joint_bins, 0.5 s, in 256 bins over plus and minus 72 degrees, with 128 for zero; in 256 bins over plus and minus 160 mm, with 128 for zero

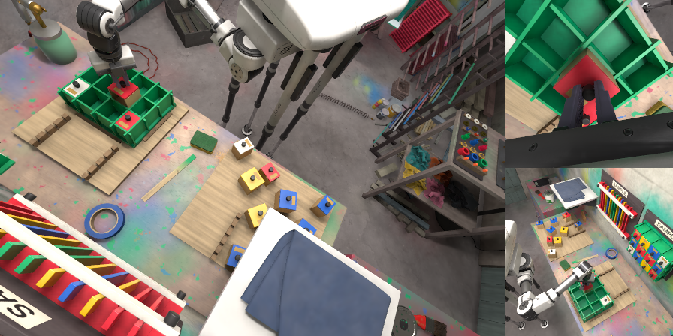R joints 78 111 -75 110 -66 96 134, 651 -141 1057, 0 0 -100, -99 14 -1, 16. Torso joints 614. Base. Camera 748 466 1753, -38 -16 -91, -78 59 22

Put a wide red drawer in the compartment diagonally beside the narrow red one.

128 123 120 134 121 121 130 1 128 128 128 128
